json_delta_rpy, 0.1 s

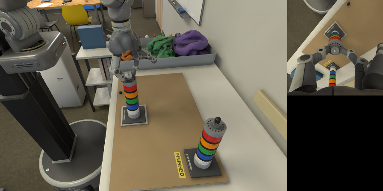R 495 -219 262, 1 0 -100, 74 67 0, 33, tips 0 -29 176, 30 124 157, 0 27 178, -30 125 157. Base. Camera 520 -766 626, 4 75 -67, 99 -10 -5

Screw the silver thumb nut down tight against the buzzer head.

{"arm": {"rotation": {"roll": -0.1, "pitch": 0.0, "yaw": 11.3}}}
